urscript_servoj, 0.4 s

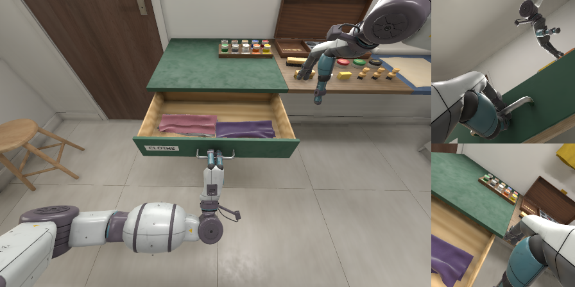R joints 136 67 -94 118 -113 71 -126, 734 -304 923, -2 0 -100, 100 0 -2, 119, tips 21 -13 152, 30 130 154, 6 130 154. L joints 69 34 -94 115 -86 -94 100, 598 7 711, 99 1 -15, -15 -1 -99, 0, tips 21 -51 151, 32 -61 154, 6 -58 152. Torso joints 280. Base. Camera 252 1 1222, 62 1 -79, 2 -100 0
servoj([2.3721, 1.1768, -1.6382, 2.0508, -1.9708, 1.2311, -2.1941]) # right
rq_move(0) # right
set_thumb([0.021, -0.013, 0.152]) # right
set_index([0.030, 0.130, 0.154]) # right
set_middle([0.006, 0.130, 0.154]) # right
servoj([1.2105, 0.5992, -1.6371, 1.9989, -1.5092, -1.6336, 1.7497]) # left
rq_move(255) # left
set_thumb([0.021, -0.051, 0.151]) # left
set_index([0.032, -0.061, 0.154]) # left
set_middle([0.006, -0.058, 0.152]) # left
set_torso([0.280])
set_base([0.000, 0.000, 0.0000])

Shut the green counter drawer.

servoj([2.3717, 1.1753, -1.6385, 2.0494, -1.9707, 1.2310, -2.1943]) # right
servoj([1.2488, 0.5820, -1.5781, 1.9195, -1.4456, -1.5635, 1.8043]) # left
set_thumb([0.024, -0.075, 0.141]) # left
set_index([0.028, -0.043, 0.145]) # left
set_middle([0.006, -0.054, 0.149]) # left
set_base([0.000, 0.000, -0.0002])
